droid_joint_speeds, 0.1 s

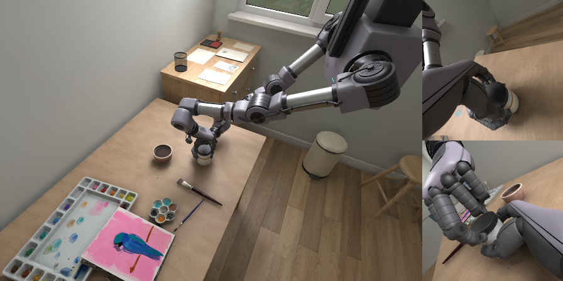R joints 32 -13 27 82 -50 -37, 519 129 48, -23 92 -31, 97 24 0, 53, tips 16 13 125, 23 80 125, 5 82 125, -12 43 56, -28 41 51. L joints 50 -11 28 17 -108 -140, 519 126 90, 0 0 -100, 87 49 0, 59, tips 15 -9 125, 24 -83 126, 5 -83 126, -11 -40 66, -27 -37 59. Torso joints 517. Base. Camera 410 861 902, 8 -70 -71, -98 -18 7

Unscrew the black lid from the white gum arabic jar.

[-0.02, 0.00, 0.04, -0.02, 0.00, 0.02, 0.60, 0.000, 0.000, 0.000, 0.000, 0.000, 0.000, 0.000, 0.000, 0.000, 0.000, 0.000, 0.000, 0.000, 0.000, 0.000, -0.67, 0.21, 1.39, 0.70, -0.03, 1.50, 0.54, 0.008, -0.163, -0.025, -0.001, 0.037, -0.004, 0.000, 0.009, -0.017, 0.001, 0.002, -0.019, 0.000, 0.000, 0.000, 0.000, 0.000, 0.000, 0.00]
